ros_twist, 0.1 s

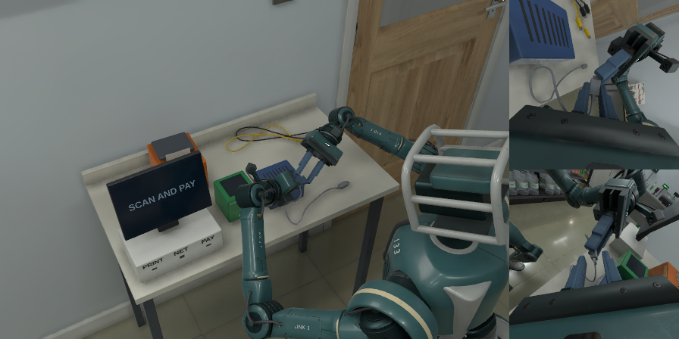R 473 -94 153, -2 91 -42, 73 30 61, 30. L 466 -62 151, -11 -90 -42, -53 -31 79, 17. Base. Camera -106 821 1182, 47 -56 -68, -78 -63 -2

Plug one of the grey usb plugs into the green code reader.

right_twist: {linear: {x: 0.005, y: -0.077, z: 0.035}, angular: {x: 0.00, y: 0.00, z: 0.00}}
right_gripper: {position: 0.030}
left_twist: {linear: {x: 0.000, y: 0.000, z: 0.000}, angular: {x: 0.00, y: 0.00, z: 0.00}}
left_gripper: {position: 0.000}
cmd_vel: {linear: {x: 0.000, y: 0.000}, angular: {z: 0.00}}
